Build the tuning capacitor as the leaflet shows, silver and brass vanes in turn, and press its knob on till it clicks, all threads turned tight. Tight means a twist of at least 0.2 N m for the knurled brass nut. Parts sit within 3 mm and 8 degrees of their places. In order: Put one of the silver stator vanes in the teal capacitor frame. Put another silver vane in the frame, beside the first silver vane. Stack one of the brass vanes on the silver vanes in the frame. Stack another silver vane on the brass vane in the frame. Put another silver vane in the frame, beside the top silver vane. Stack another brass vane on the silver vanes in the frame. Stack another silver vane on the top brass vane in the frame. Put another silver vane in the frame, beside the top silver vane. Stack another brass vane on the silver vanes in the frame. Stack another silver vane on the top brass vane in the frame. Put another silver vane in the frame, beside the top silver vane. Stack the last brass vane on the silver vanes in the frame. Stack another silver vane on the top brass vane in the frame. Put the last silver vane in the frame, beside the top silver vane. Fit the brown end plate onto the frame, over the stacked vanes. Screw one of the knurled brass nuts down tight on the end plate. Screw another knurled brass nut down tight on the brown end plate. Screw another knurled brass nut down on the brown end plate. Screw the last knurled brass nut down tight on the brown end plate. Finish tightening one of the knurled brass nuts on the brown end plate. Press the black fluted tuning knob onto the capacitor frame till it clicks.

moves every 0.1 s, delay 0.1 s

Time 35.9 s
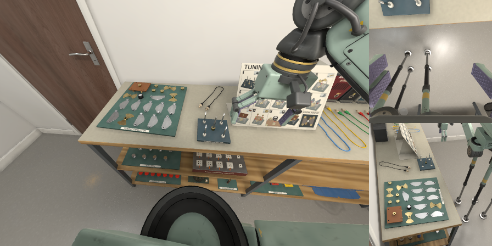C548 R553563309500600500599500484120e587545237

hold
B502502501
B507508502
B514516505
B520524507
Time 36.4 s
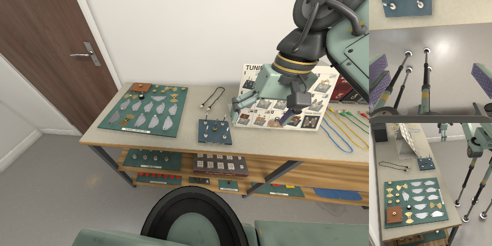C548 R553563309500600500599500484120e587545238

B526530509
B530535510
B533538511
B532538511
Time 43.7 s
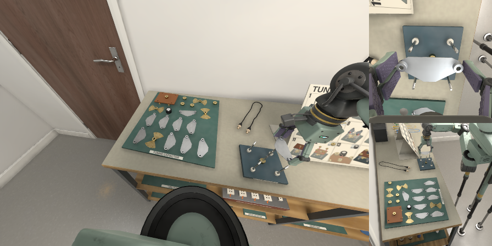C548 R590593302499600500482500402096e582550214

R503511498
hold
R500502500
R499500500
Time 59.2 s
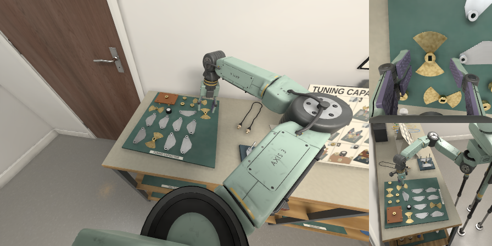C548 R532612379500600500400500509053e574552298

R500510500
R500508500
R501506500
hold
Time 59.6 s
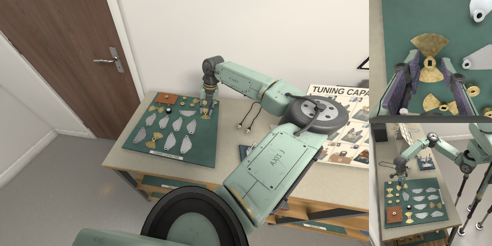C548 R532616379500600500400500509034e574553298

R500501500
hold
hold
R500500500500500500476
hold
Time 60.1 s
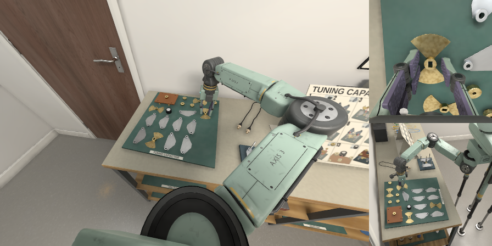C548 R532616379500600500400500509034e574553298

hold
hold
hold
hold
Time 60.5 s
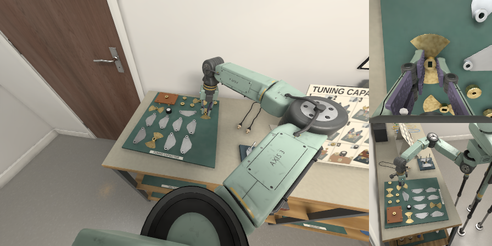C548 R532616379500600500400500509018e574553298

hold
hold
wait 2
R500489500
R501477499500498500500
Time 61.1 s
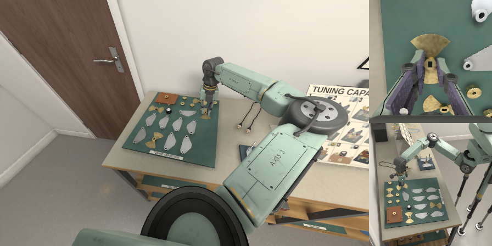C548 R532616378500600500400500509018e574553298

R504467494500491500500
R508463487500482500500
R518466473500471500500
R526474461499463500500
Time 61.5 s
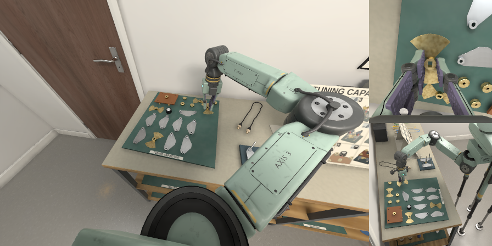C548 R535601374500600501401500489018e577547291

R531478454499459500500
R532481451499457500500
R533482449499456500500
R534483449499456500500e516505448
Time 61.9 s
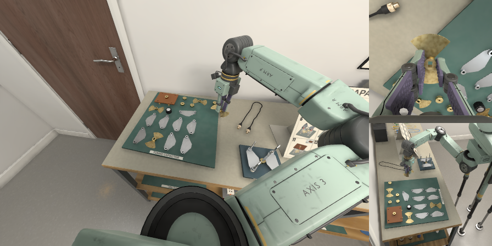C548 R548592354500600501426501432018e586549270

R533485450498458500500e510499447
R534488448498457500500e505494442
R533492450499458500500e502498443
R533496450499459500500e499500443
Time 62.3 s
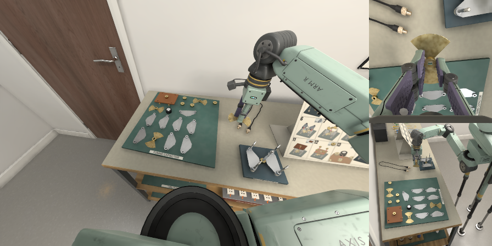C548 R562586332500600501481501402018e589548245

R530499455499463500500e494497447
R526500460499467500500e494502456
R523501466499472500500e493502463
R520503471499478500500e492501468
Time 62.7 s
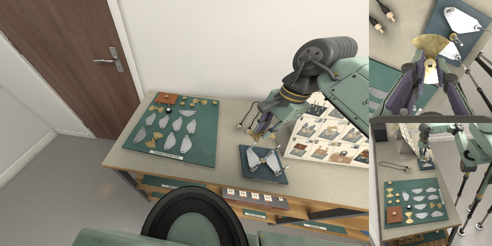C548 R574585313500600501534501406018e586549224

R514508478499487500500e491497474
R509512486e491493480
R505513493e495496489
R502511497e499502494
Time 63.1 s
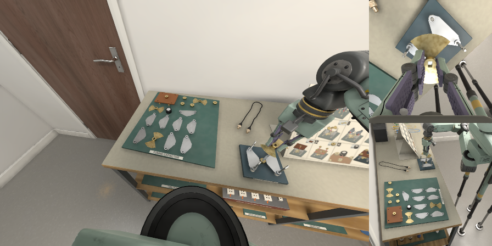C548 R580589304500600500549500413018e583547216

hold
R500501500
hold
hold
R500503500
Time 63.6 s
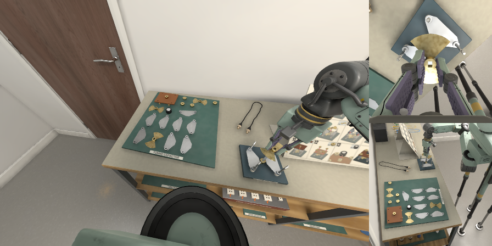C548 R580591304500600500549500413018e583548216

R501505500
R501506500
R500506500
hold
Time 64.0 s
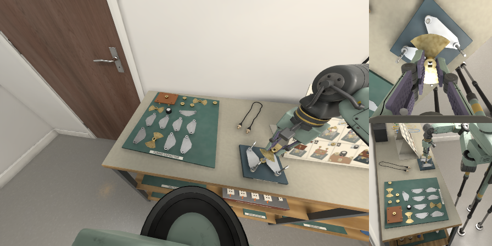C548 R580593304500600500549500413018e583549215

hold
hold
R500509500
R500518500
